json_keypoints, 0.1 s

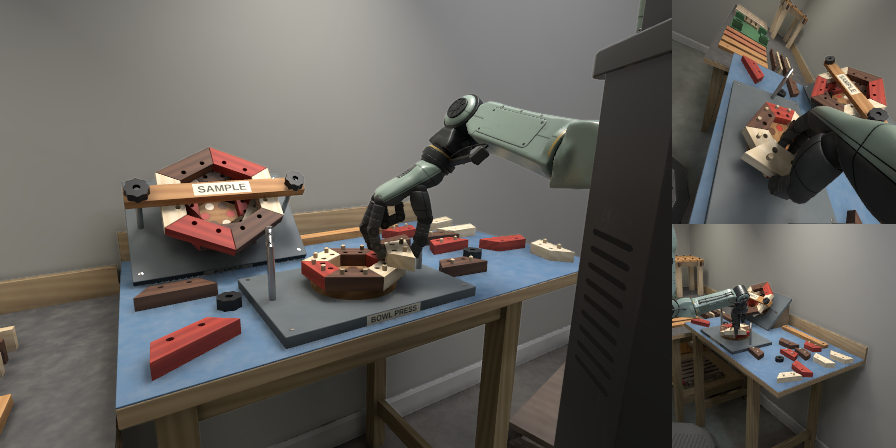R 325 253 84, 0 0 -100, -13 99 0, 43, tips 19 25 149, 31 87 150, 8 88 149, -13 52 67. Base. Camera -355 251 281, 96 17 -22, 17 -99 -1
{"arm": {"points": [325.4, 252.4, 204.5, 329.1, 221.3, 84.4, 320.8, 283.8, 84.6], "thumb": [19.0, 25.5, 148.5], "index": [31.1, 87.4, 149.9], "middle": [7.5, 87.8, 149.5], "ring": [-13.4, 52.2, 67.4]}, "base": [0.0, 0.0, 0.000]}

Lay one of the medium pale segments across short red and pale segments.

{"arm": {"points": [326.2, 251.9, 208.4, 330.7, 215.9, 88.4, 321.0, 288.3, 88.5], "thumb": [19.1, 17.5, 148.6], "index": [31.1, 94.4, 149.9], "middle": [8.5, 94.8, 149.5], "ring": [-13.4, 50.2, 70.4]}}
